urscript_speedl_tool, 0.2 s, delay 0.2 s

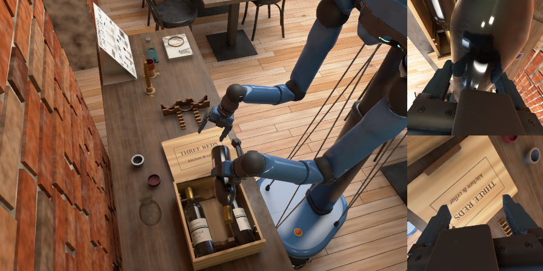R 31 1080 843, -41 89 -19, -91 -39 14, 91. L 75 1008 599, -32 88 35, -94 -33 -4, 73. Base. Camera 1264, 0 79 61, 100 0 0

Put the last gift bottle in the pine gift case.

speedl(in_tool([0.000, 0.000, 0.000, 0.00, 0.00, 0.00]), a=5) # right
rq_move(8) # right
speedl(in_tool([0.000, 0.000, 0.000, 0.00, 0.00, 0.00]), a=5) # left
rq_move(82) # left
set_base([-0.002, 0.006, 0.01])
